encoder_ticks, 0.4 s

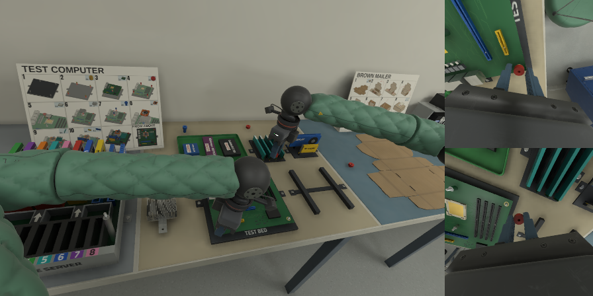R joints 82 44 -82 112 -95 94 -146, 715 -145 898, -1 0 -100, 56 -83 -1, 20. L joints 82 42 -93 138 76 -97 159, 495 105 849, 7 14 -99, -89 46 1, 30. Torso joints 587. Base. Camera 208 247 1380, 72 -27 -64, -23 -96 14
2977,2546,1113,3323,967,3118,381,20,2979,2526,992,3623,2917,939,3854,30,587,0,0,2048

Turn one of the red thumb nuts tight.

2968,2513,1085,3319,947,3089,178,16,2957,2570,1026,3619,2951,1012,3913,30,585,0,0,2047
